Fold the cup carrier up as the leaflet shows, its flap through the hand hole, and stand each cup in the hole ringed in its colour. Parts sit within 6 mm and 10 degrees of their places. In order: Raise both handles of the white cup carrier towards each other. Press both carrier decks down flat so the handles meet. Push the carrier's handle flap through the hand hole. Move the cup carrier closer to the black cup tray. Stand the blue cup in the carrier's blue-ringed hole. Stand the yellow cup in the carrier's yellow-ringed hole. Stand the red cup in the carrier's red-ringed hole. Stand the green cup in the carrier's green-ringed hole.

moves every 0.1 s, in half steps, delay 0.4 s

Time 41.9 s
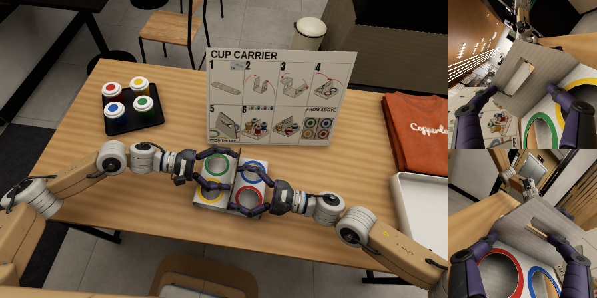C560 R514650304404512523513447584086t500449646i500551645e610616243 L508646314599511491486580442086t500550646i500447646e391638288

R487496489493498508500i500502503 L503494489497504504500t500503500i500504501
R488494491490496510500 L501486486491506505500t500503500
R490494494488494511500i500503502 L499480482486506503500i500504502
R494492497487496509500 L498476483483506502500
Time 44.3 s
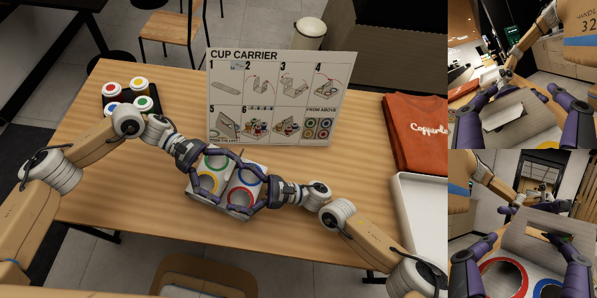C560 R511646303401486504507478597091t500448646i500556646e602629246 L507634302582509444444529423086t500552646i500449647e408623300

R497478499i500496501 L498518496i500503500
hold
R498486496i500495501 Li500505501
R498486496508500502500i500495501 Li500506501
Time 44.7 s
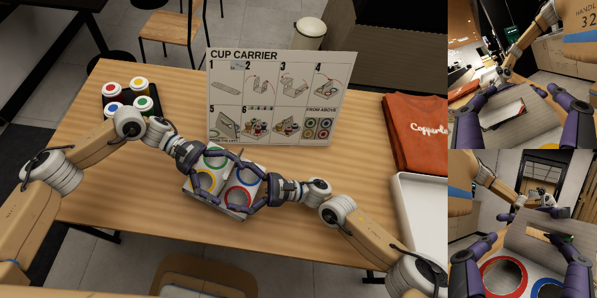C560 R511644303401487501504480598090t500448646i500556646e601628247 L508635302582509444444532424089t500552646i500446646e408623300

Ri500494501
Ri500495500 Li500507501
Ri500497500
Li500507500
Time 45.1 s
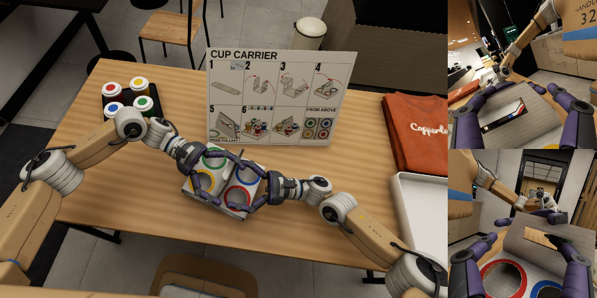C560 R511643304401487500503481598090t500448646i500555646e601627248 L508636302582509443444533424089t500552646i500446646e408623300

hold
R498494496 L495504498
R498502496 L493496499i500506500
R498508496504502500500i500500499e496498505 L489486501
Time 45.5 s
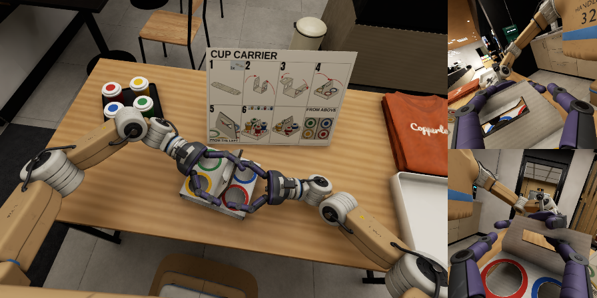C560 R511643304401486500503480598085t500448646i500550647e601627248 L508637302582510443444532424087t500552646i500448647e408623300

R494512494503510496500 L484474504
R490510490502518495500i500501500 L481470506500500500500i500502500
R486506487501522493500i500502500 L481482508514502497500t500499500i500497500
R487502489499520494500 L483496511528502496500
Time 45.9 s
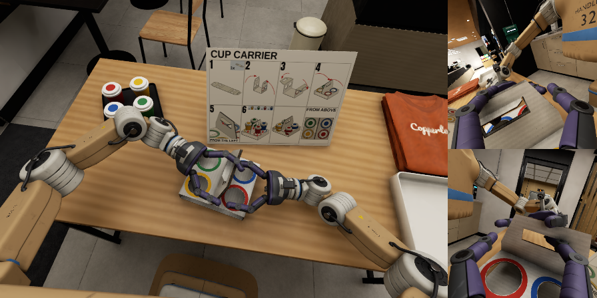C560 R511643303401486500503478598084t500448646i500549647e601627248 L507635302582510444443530423083t500552646i500452646e408623300

R493500492501512497500 L487502514535502497500
L489502513537502496500t500499500
L492502511536504494500
L496504509534504495500t500498500
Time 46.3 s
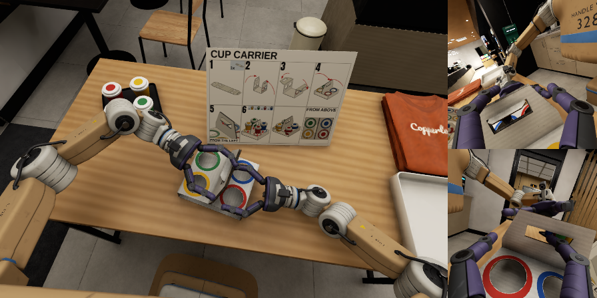C560 R508645302401490514516478596085t500448646i500550646e605627243 L503632304582514444444538427082t500551646i500452647e405618301

L500502509534502495500
L502502508537502496500i500502500
L503502505537504496500t500496500i500507500
L505502504536502494500t500500499i500501500
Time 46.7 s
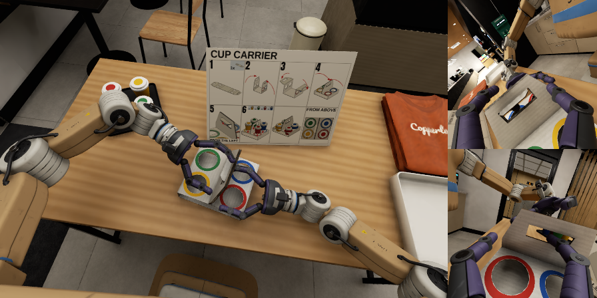C560 R508645302402490516518477596086t500448646i500550646e605627243 L502634308581526447444558441083t500550646i500451647e404612302

L505502504536502494500t500495500i500507500e492482502
L505504504535502497500t500501500i500498500
L505504504535502497500
L506504503536502494500t500501500i500497500
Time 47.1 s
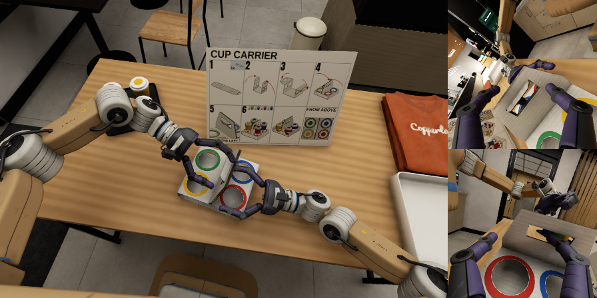C560 R508645302402490516517477596086t500448646i500550646e605627243 L503635310581536454445574460076t500547646i500455647e402609303

L507502505536504494500
L507502505537504496500i500502500
L506502503535502497500t500499500i500501500
L506502503532502496500i500501500
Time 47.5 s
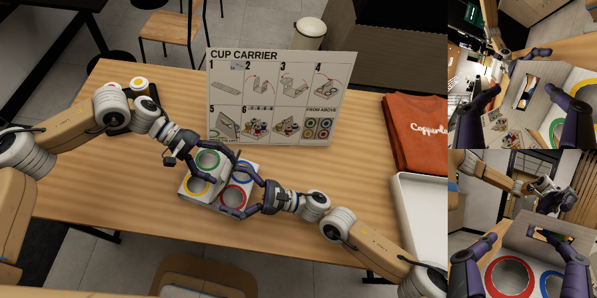C560 R508645302402490515517477596086t500448646i500550646e605627243 L504637311582544463447583482077t500548646i500454647e400606303

L503502501519502497500i500499500
hold
L499498498
hold
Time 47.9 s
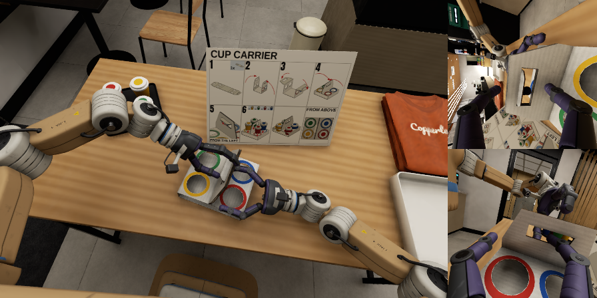C560 R508645302402490515517477596086t500448646i500550646e605627243 L506638313583550473450586505076t500547646i500455647e399605302

hold
R502496495500494500500 L504500491503494510500
R503494494500488500500 L508506486505490518500
R502494495499490498500 L503510489504492511500
R499494498 L495514496500496500500
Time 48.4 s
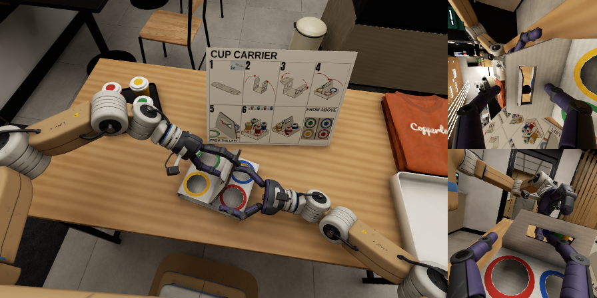C560 R508645302402490515517477596086t500448646i500550646e605627243 L506638313583550474450587507076t500547646i500454647e399605302

R495494498 L489512501496498489500
R489496501 L488506502495498482500
R488496502 L485502501496496480500
R488496502 L485500501495496478500i500501500
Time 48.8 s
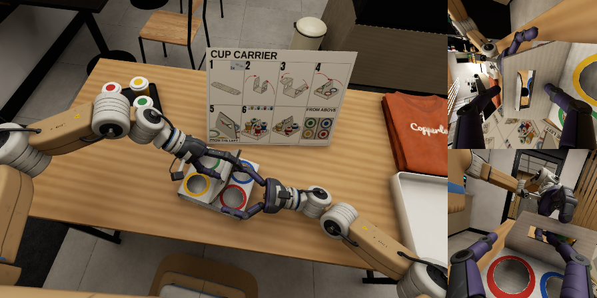C560 R509645301401491510511478597086t500448646i500550646e605626244 L507641312580556480444583506076t500546646i500454647e399604303

R486498503 L485502501495496478500i500503500
R486500503 L485504501495496478500t500494500i500511500
R488500502 L488502502493498479500t500493500i500512500
R489500501 L489502501494498481500i500509500
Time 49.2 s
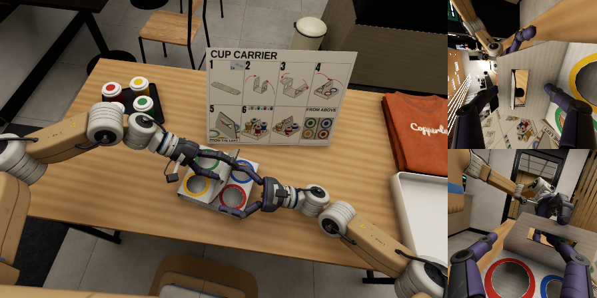C560 R507644302401491510511478597086t500448646i500550646e604626245 L504642313588543480456590502078t500546646i500451647e393612300

R491498500 L491500500495498482500t500505500i500495500
R493498499 L491500500495498487500
R496498500 L496500500498498492500
Lt500502500
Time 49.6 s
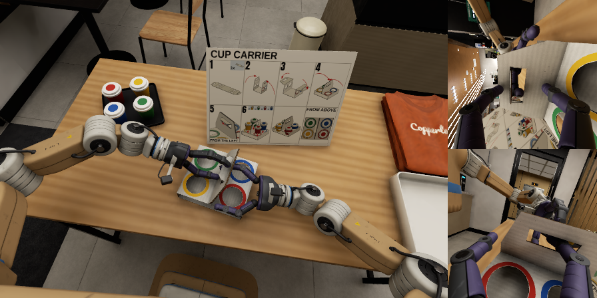C560 R504645303401491510511478597086t500448646i500550646e602627247 L502643314594529480470595497062t500540646i500461647e388619296

hold
hold
hold
hold
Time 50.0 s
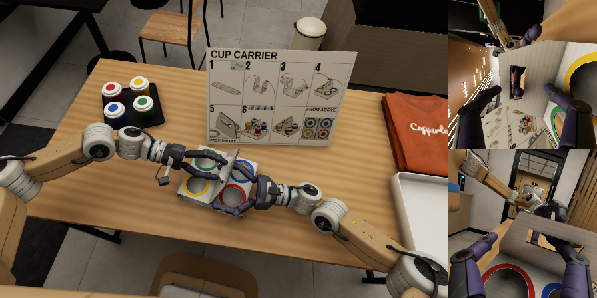C560 R503645303401491510512478597086t500448646i500550646e601627247 L501643314596522481476597495076t500547646i500454647e386622294

L500496496
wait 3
R515496494 L491484500501500502500t500499500i500501500e497482506
R530494493 L486472503504500507500
R541494491 L493470499509502516500t500493500i500510500
R540496490 L503474496512502523500t500496500i500504500
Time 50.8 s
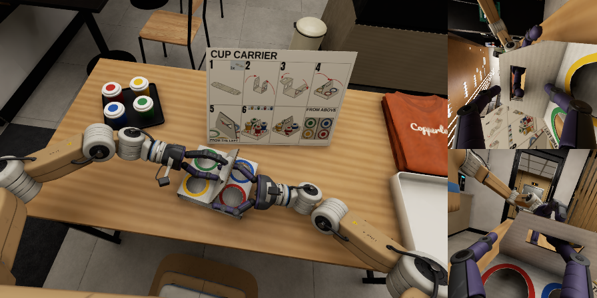C560 R503645303401491510512478597086t500448646i500550646e601627247 L501643314596522481476597495076t500547646i500454647e386622294

R536496487 L506476494517502527500t500493499i500511499
R528494485 L508478493518502529500t500485498i500521496
R516492484504500491500 L508476493519500531500t500497500i500505500
R505490484508502482500 L508476493519500531500t500500501i500497501
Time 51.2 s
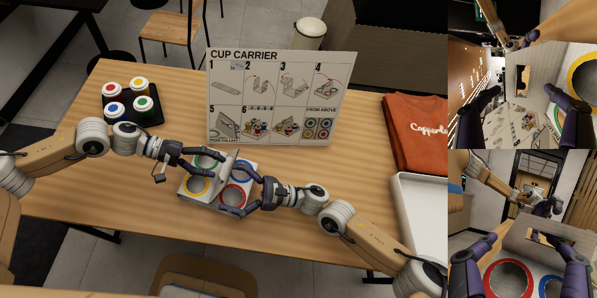C560 R510645302401491510512478597086t500448646i500550646e605626244 L499638314593531481469595499068t500543646i500459647e386614297

R500488484508504477500e520452496 L506476494519502531500t500505501i500490502
R500488484508504477500 L506478494516502530500t500501500i500496500
R501490486510502476500 L506478494515500528500t500499500i500499500
R499490487508502477500 L506484494515500524500t500499500i500501500
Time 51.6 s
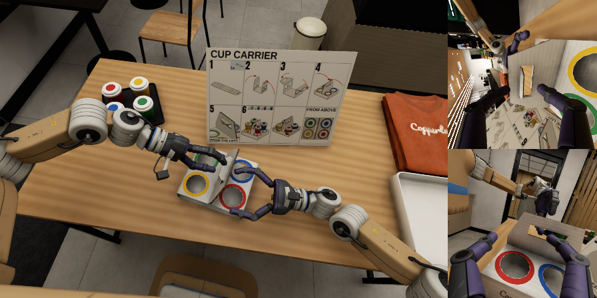C560 R515644299401495510511475596086t500448646i500550646e610622240 L501634314584552486449586511046t500534645i500471645e392602300

R500492491506502485500 L511494494511500517500t500495499i500508499
L516506496505500509500t500497500i500502500
R497498499 L519516497502500504500t500492499i500510499
L519520497t500500501i500498501
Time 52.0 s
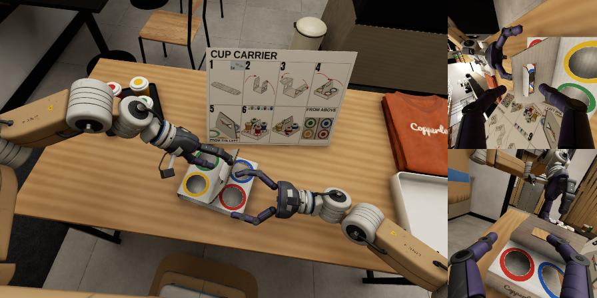C560 R515643296401511513509467594086t500448646i500550646e613612239 L502631313572569493433571521055t500536646i500465646e401589302

L511512496
hold
Li500498500
hold
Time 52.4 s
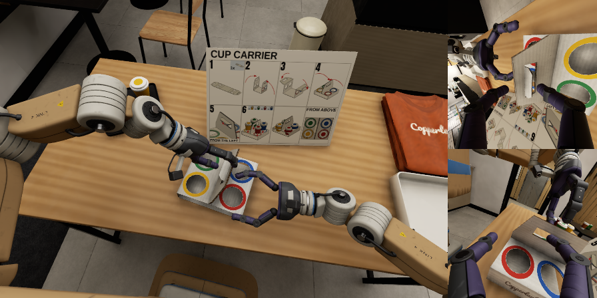C560 R515642296402514514508465594086t500448646i500550646e614611239 L506634313567574495429566524043t500531645i500471646e406588303

hold
hold
hold
R496496497
hold
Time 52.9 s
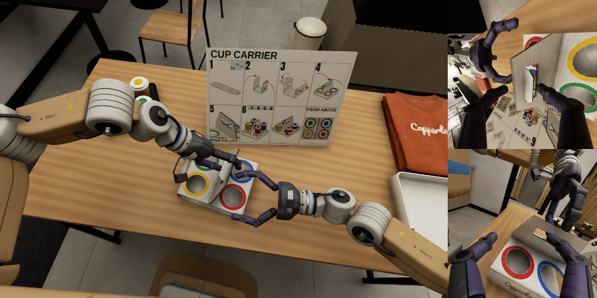C560 R515642296402514514508466594086t500448646i500550646e614611239 L507635313567574496429566524049t500533647i500467647e407589303

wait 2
L496496500t500495500i500505500
Lt500494500
L497496499t500494500i500505500
L499496498t500494500i500505500
L501496497t500494500i500505500
L501496497i500505500
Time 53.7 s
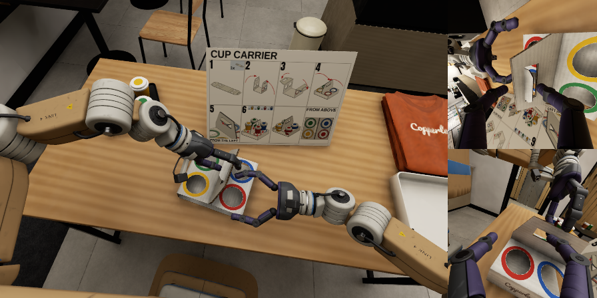C560 R515642296402514514508466594086t500448646i500550646e614611239 L506634313567574496429566524045t500531647i500469647e406589303

Li500505500
Lt500493497i500510497
Lt500485494i500520492
Lt500482493i500524490
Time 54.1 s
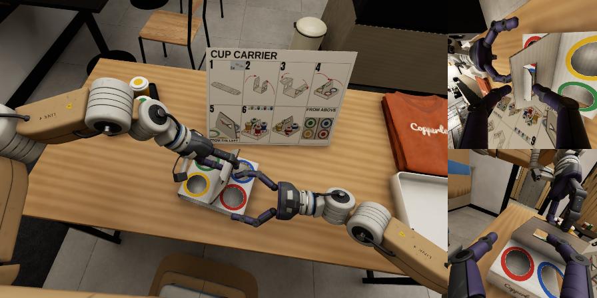C560 R515642296402514514508466594086t500448646i500550646e614611239 L507634313567574495429566524032t500523647i500475647e407589303

Lt500490497i500515495
Lt500499500i500507498
Lt500498500i500508498
Lt500499500i500507498
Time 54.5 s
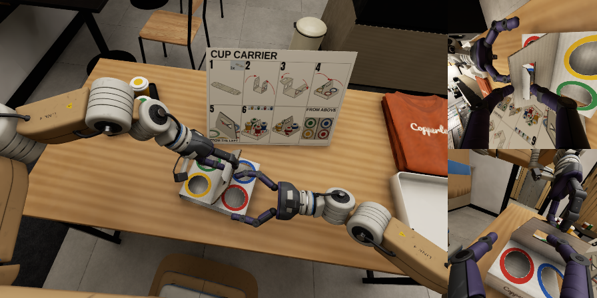C560 R515642296402514514508466594086t500448646i500550646e614611239 L507634313567574496429566524020t500517644i500480645e407588303

L497502499t500502501i500502500
L489498501t500504501i500501500
L481496503t500505502i500499501
L477492504i500498501
L477492504
L481498506493496495500t500502500i500498500
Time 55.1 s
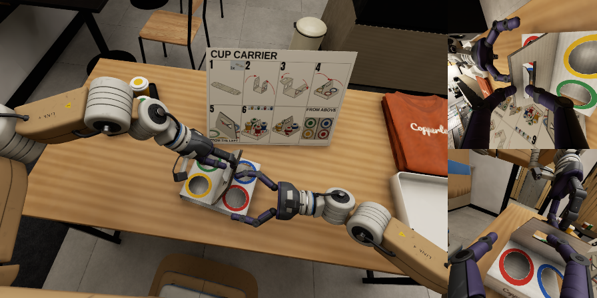C560 R515642296402514514508466594086t500448646i500550646e614611239 L506634313567574495429566524015t500513643i500482645e406588303

L485504506484492488500t500506501i500495501
L488508507481490486500t500508501i500494501
L488510507480490484500t500508501i500494501
L488510507480492484500t500506500i500495500
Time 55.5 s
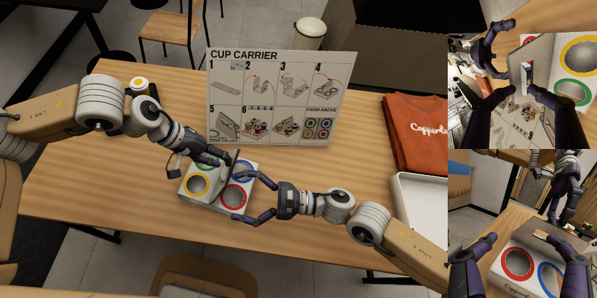C560 R515642296402514514508465594086t500448646i500550646e614611239 L502633314568574495429567523021t500518645i500481646e402589303

L488510507478490485500t500505500i500495500
L488508507478490485500t500504500i500495500
L488510507480490484500t500505500i500495500
L488510507480490484500t500504500i500495500
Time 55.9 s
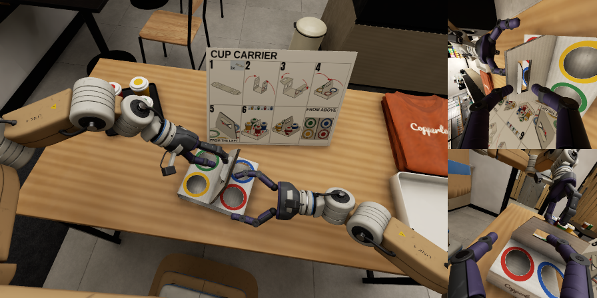C560 R515642296402514514508466594086t500448646i500550646e614611239 L500635316576565490436576508035t500526646i500475647e395597302

L488510507479490482500t500505500i500495500
L489508506479490482500t500504500i500496500
L491510505480490484500t500505500i500495500e482530487
L495510503480490484500t500504500i500495500
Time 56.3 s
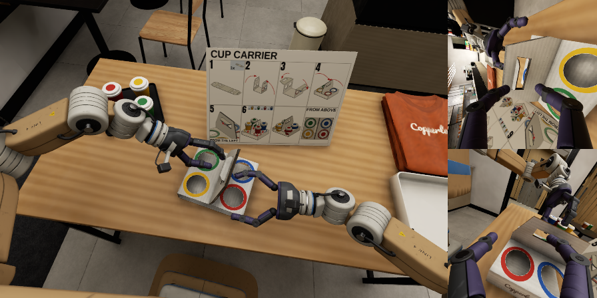C560 R515642296402514514508466594086t500448646i500550646e614611239 L498637318583554487445583491046t500532646i500469647e390606300

L496510502480490484500t500505500i500494500
L498510501480492484500t500504500
L501510502480490484500t500505500i500495500
R499498498 L501510502480490484500i500496500
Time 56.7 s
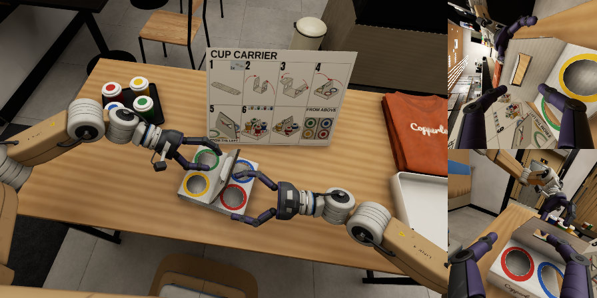C560 R515642296402514514508466594086t500448646i500550646e614611239 L496639320590541486457586474056t500537646i500464647e385613297

L500510500480490484500t500505500i500494500
L498510501478490485500i500496500
L501508502480490484500t500505500i500495500
L501510502480490484500i500496500
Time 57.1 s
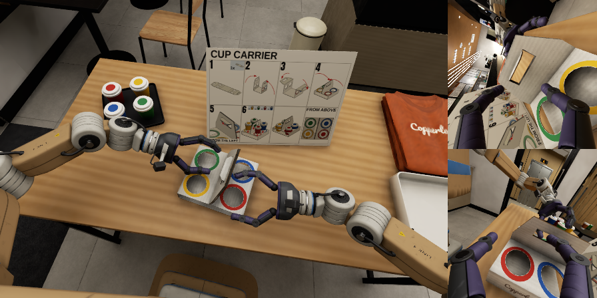C560 R515642296402514514508466594086t500448646i500550646e614611239 L496642320595528487469585458067t500542646i500459647e384621293

L500510500480490484500t500505500i500495500
L500508500481490486500
L502508499483492486500
L502504499491496491500
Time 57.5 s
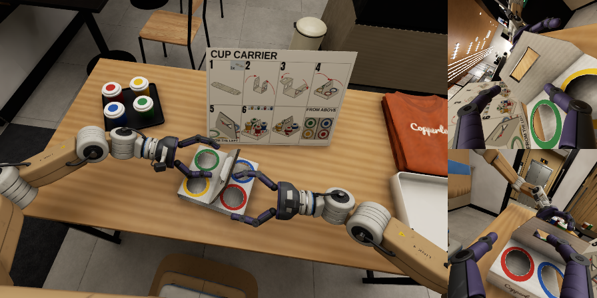C560 R514642296402514514508466594086t500448646i500550646e614611239 L496644321598515491483580443078t500547646i500453647e383629290

hold
hold
hold
hold
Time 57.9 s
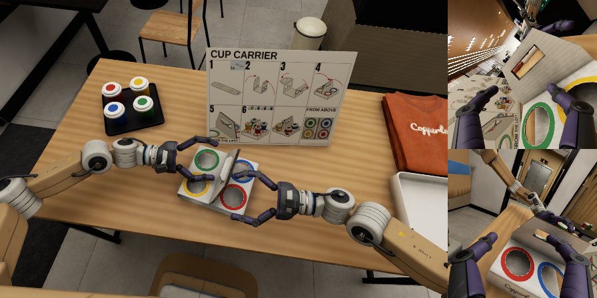C560 R514642296402514514508466594086t500448646i500550646e614611239 L497646322600504496494573432085t500551646i500450647e383635286

hold
L501496497
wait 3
R495496498 L504500498
R489494501 L507502496
R488492502 L509502495
R488492502 L508500493
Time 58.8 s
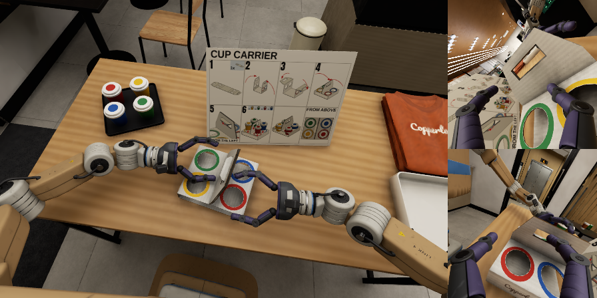C560 R515642296402514514508466594086t500448646i500550646e614611239 L497646322600503496495573432085t500551646i500449647e383635286

R488494500 L504500495
R487494501
R485492501
R484492504
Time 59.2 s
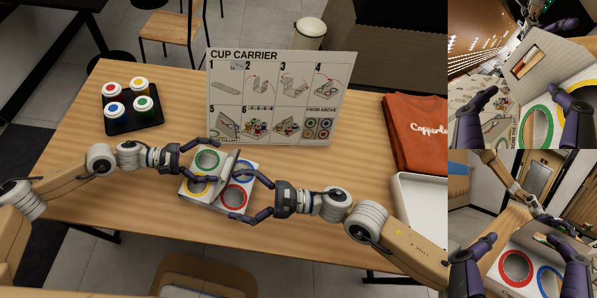C560 R512641297402515514508466594085t500448646i500550646e613612240 L499646322600503496495573432085t500551646i500449647e385635286

R483492502i500501501 Lt500502500
R483494502 Lt500503500
R485494501
R485494501
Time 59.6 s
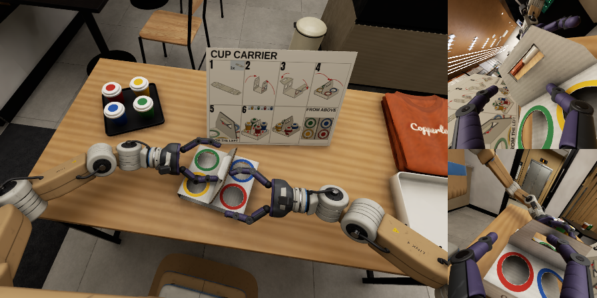C560 R510641298402514514508466594086t500448646i500551646e612612242 L498646321600504495494572431084t500550646i500449647e385635287

R485494501 Lt500504500
R488496502
R489496501 Lt500504499
R489496501 Lt500504499
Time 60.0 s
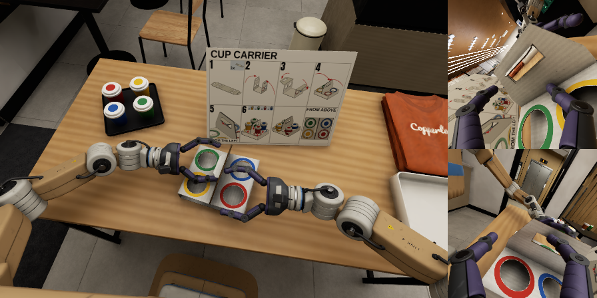C560 R507640298402514514509466594086t500448646i500551647e610612243 L498646322600504495494572431084t500550646i500449647e385635287

R491496500 Lt500505499
hold
R496496497i500502500
hold
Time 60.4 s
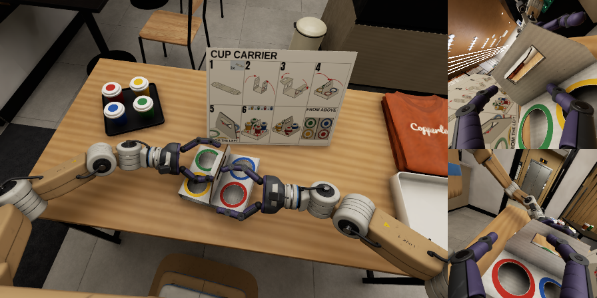C560 R505640299402514514509466594085t500448646i500550647e609612245 L498646322600504495494573431084t500550646i500449647e385635287

hold
R503500496
R510502492 Lt500505500
R514502492
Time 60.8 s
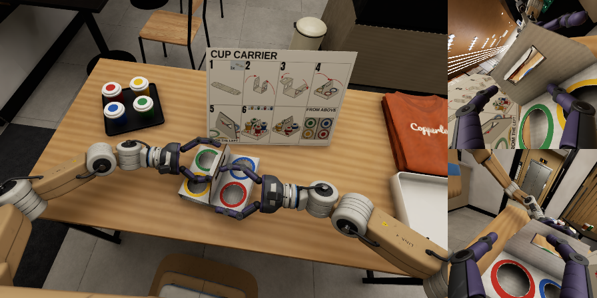C560 R505640299402514514509466594085t500448646i500550647e609613245 L498646322600504495494573431085t500551646i500449647e385635287

R514502492i500502499
R512502493i500502499 Lt500501501
R514502492i500500499 Lt500497501
R515504494i500499500 L495496498t500496500
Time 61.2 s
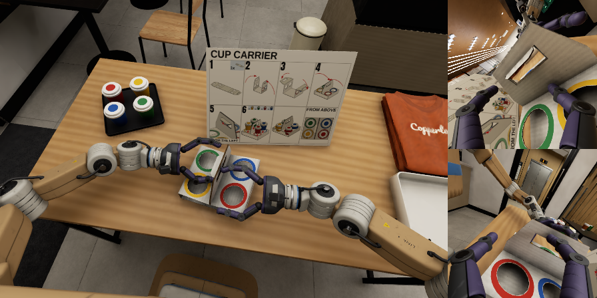C560 R506640299402514514508466593086t500448646i500551647e610613244 L499647321600504496494573431089t500555646i500449647e385635287

R515504494e504494495 L491494500
R514502492 L488492502t500498500
R514502492 L488492502t500497500i500502500
R514502492 L488490500509504504500t500493500i500511500
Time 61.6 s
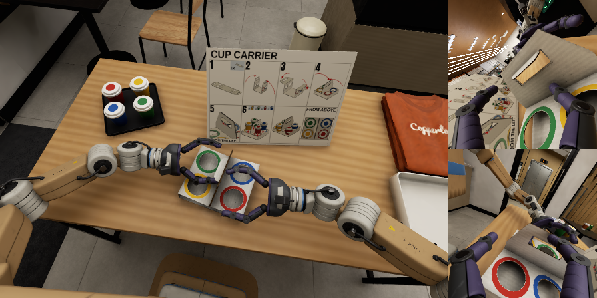C560 R510641297402514514508466594087t500448646i500552646e611613242 L499647321600503496495573432087t500553646i500449647e384636286

R513502495499500498500i500499500 L492488498519508510500t500497500i500504500
R516502500493504492500t500505500i500491500 L494486497526510513500t500497500i500506500
R516504505488510486500t500504500i500495500 L493486495526510513500t500487499i500519498
R517504507486512483500t500508500i500488500 L491484496527510512500t500498500i500501500
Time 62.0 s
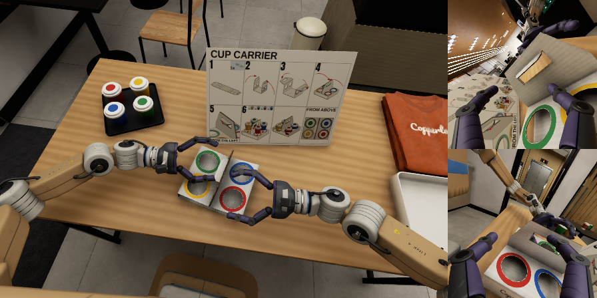C560 R513642296402515514508465594086t500448646i500551646e613612240 L496646322600504495493574433081t500549646i500452647e383634287

R518502508485512481500t500517498i500475497 L493484495528510514500t500499500i500499500
R518502508483512482500t500501500i500499500 L493484495528512514500t500502500
R516504509483512482500t500499500i500504500 L493486495528512514500t500500501i500501500
R516504509485512481500t500497501i500509501 L496486493527510515500t500494500i500511499
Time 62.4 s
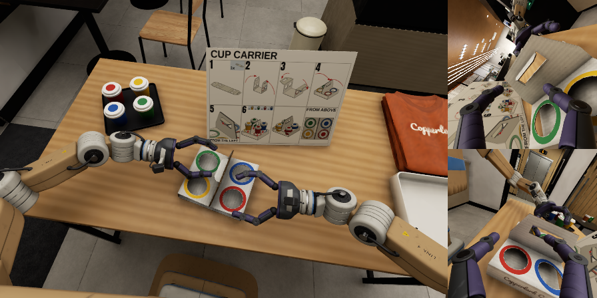C560 R516644297405524518511472595075t500453646i500544646e615608238 L495643321598515490481584450058t500540646i500466646e382627290

R515504510485512481500t500503500i500502500 L500486491527510515500t500495500i500504500
R513506511485512481500t500503500 L504484491528510514500t500495500
R510508510483512482500t500504500i500497500 L506484490528510514500t500493499i500510499
R508508511483512482500t500508499i500488499 L508486489527512515500t500496500i500501500
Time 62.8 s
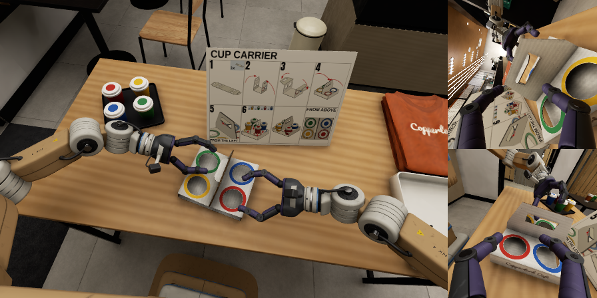C560 R521646300411539523516481597065t500458646i500540646e615603238 L493641320595528486469590470063t500542646i500462647e382619293

R508508511485512481500t500504500i500496500 L508486489527512515500t500492499i500512498
R508508511485512481500t500508499i500490499e483468527 L508486489528510514500t500498500i500499500
R509510513485512481500t500514497i500482496 L507484487528510514500t500493499i500511498e517460514
R507508512486510483500t500503500i500495500 L507486487525510512500t500500501i500499501e516460512
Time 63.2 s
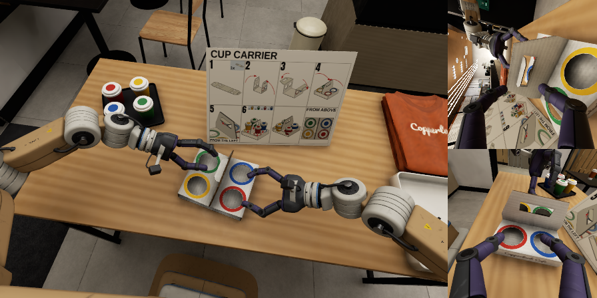C560 R523648303419553525523491597057t500463646i500536646e614599241 L494639319590541486458590491047t500534646i500470646e384612296

R505506509487510484500t500496501i500505501 L506488490520508512500t500494499i500508499e515472507
R505504504492506490500i500510503 L503492494511504508500t500501500i500495501e515486507
Lt500501500e509494504
hold
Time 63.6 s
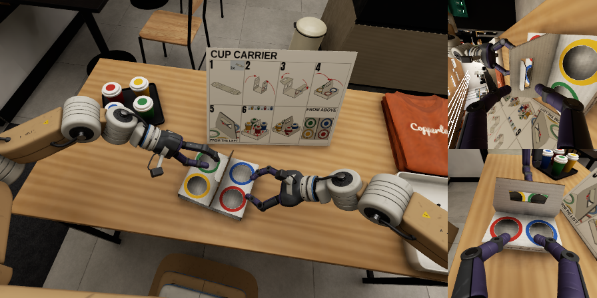C560 R526651306429566524530498595030t500475644i500522644e610593245 L496637317585552489449585513036t500528645i500476645e387604299

Ri500501500
hold
hold
R478508501 L492500498500502496500
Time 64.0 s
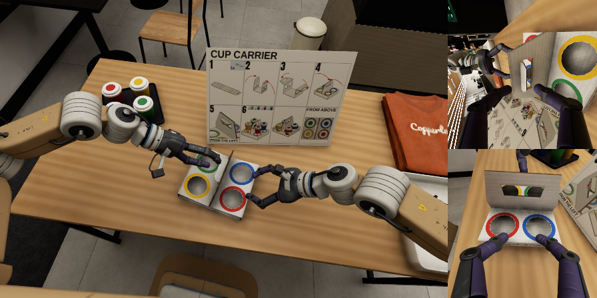C560 R526652307432570524533500594047t500467646i500531647e609591247 L496636316582556490447583518040t500529646i500472646e388602299

R460518502500502500500 L487504498499504494500
R455526506 L498504496
R462530509 L514502492
R466532509 L521502488
R470530507 L521500488
